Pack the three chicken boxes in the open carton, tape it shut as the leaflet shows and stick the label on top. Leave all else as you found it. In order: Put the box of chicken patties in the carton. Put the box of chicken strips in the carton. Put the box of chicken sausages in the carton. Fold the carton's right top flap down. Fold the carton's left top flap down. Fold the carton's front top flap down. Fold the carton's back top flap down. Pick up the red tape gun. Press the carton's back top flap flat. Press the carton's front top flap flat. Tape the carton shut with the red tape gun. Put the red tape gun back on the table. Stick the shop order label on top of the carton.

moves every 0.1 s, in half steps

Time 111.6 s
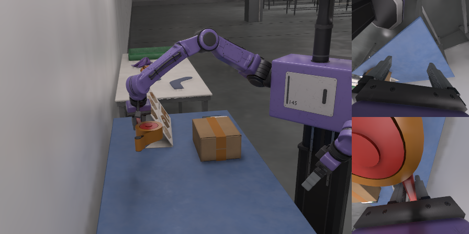C520 R455643612491594533403500475026e528557631 L606656516463587534433500426094e710600494

R502496506 L500498504 B511501525
B506501514
R503496507
L501498504
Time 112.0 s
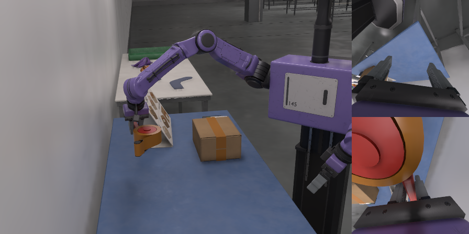C520 R454643602490594532404499470026e525557624 L609656512461587532437500423094e714600495

hold
R502496499
R501496497499502498500
hold
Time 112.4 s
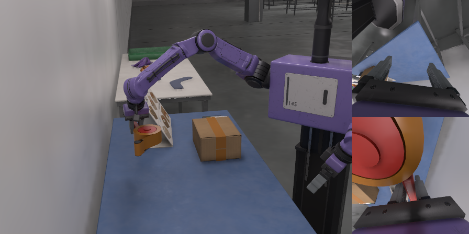C520 R454643602490594532404500471026e525557624 L608656512461587532437500423094e713600495

hold
hold
R502538499
R504578499
